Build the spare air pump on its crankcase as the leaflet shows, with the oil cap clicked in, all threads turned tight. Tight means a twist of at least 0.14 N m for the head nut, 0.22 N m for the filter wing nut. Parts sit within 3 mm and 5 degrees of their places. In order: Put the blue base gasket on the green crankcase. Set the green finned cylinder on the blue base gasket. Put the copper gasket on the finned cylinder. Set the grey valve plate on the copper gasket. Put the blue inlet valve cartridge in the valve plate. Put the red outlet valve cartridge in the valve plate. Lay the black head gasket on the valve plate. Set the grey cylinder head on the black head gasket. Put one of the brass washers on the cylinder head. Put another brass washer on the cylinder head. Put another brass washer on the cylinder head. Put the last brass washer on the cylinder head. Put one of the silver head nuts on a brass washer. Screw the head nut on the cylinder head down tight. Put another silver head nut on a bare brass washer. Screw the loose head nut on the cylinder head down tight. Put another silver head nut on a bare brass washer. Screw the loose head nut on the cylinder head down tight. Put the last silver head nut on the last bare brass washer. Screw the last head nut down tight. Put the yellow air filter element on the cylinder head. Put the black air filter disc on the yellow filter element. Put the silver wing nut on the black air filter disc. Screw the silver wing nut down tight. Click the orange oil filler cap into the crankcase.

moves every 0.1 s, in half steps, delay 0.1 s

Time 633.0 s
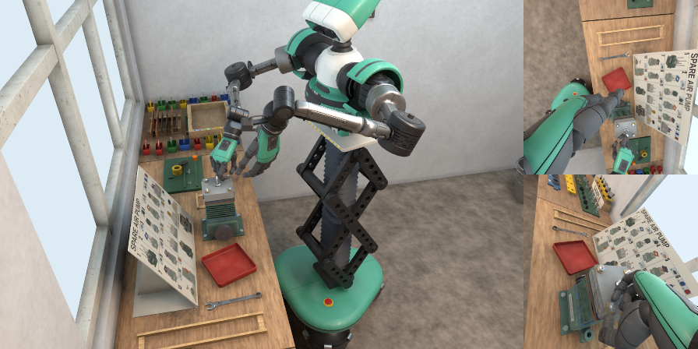C534 R463717566499600500450500413012t517528606i517566607m506544574r490540566l479539559e471667673 L482652502437541565476409534010t569412587i529391620m505384627r482390621l459407604e584639495

R493500497502422499500
R498500497500410497500i499498500e494478495
R500498497499408498500i500497499
R503498498497406500500i501497499
R503500498499406498500
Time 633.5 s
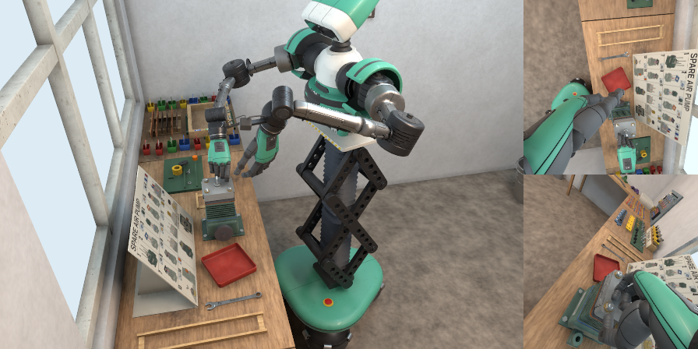C534 R462717566499600501520501402012t517528606i517567608m506544574r490540566l478539560e470663672 L481652502437541565476409534010t569412587i529391620m505384627r482390621l459407604e584639495

R503498498499436498500
Ri500499500
hold
hold
R502502496501476502500
